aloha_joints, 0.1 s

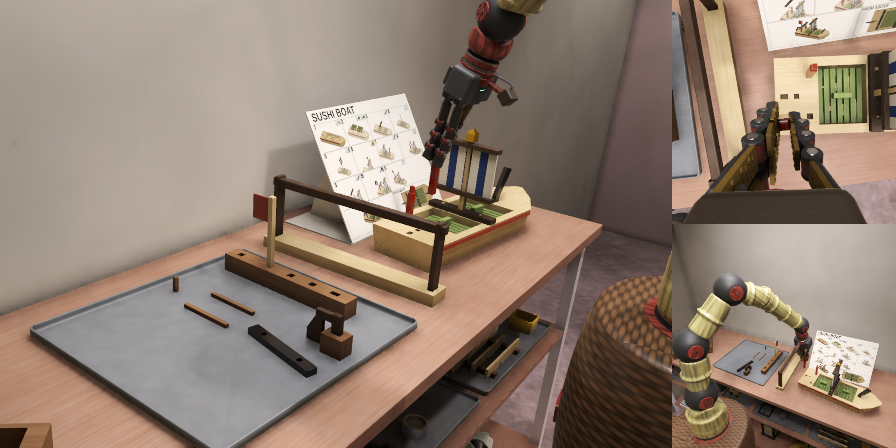R joints 35 4 31 96 13 32 -32, 540 -320 240, 31 -7 -95, -24 -97 0, 10. Torso joints 253. Camera 133 919 562, 42 -84 -35, -88 -47 8
[0.618, 0.069, 0.543, 1.680, 0.231, 0.558, -0.552, 0.08, 0.253]

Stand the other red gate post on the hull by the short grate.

[0.685, 0.122, 0.574, 1.650, 0.260, 0.508, -0.640, 0.00, 0.253]
